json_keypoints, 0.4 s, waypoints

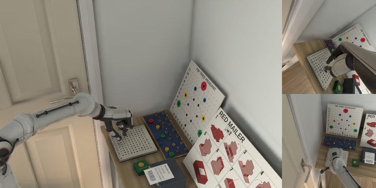R 591 -29 70, 5 -24 -97, 99 -12 8, 3, tips 21 49 177, 23 83 179, 9 63 99, -14 59 87, -31 57 78. Base. Camera -246 -789 1169, 63 48 -61, 60 -80 -2
{"arm": {"points": [585.2, 0.3, 186.2, 579.8, -27.1, 69.0, 602.4, -30.0, 70.8], "thumb": [21.5, 49.2, 176.6], "index": [22.7, 83.3, 178.7], "middle": [9.0, 63.5, 99.5], "ring": [-14.4, 58.8, 86.7], "little": [-31.1, 56.8, 78.3]}, "base": [0.0, 0.0, 0.000]}

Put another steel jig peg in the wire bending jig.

{"arm": {"points": [724.9, -29.9, 186.6, 719.7, -58.0, 69.5, 742.6, -60.9, 71.5], "thumb": [21.8, 48.8, 176.7], "index": [22.6, 84.0, 178.7], "middle": [9.0, 61.5, 105.4], "ring": [-14.3, 58.9, 91.6], "little": [-30.0, 56.5, 83.1]}}
